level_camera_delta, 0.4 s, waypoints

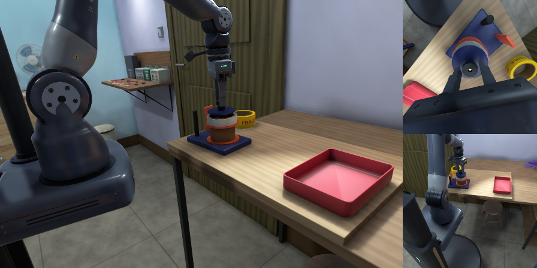R 46 169 751, 0 100 0, -17 0 98, 41. Base. Camera 1134, -3 34 94, 100 8 0

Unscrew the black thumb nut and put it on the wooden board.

R500500500500600500500 B500500500
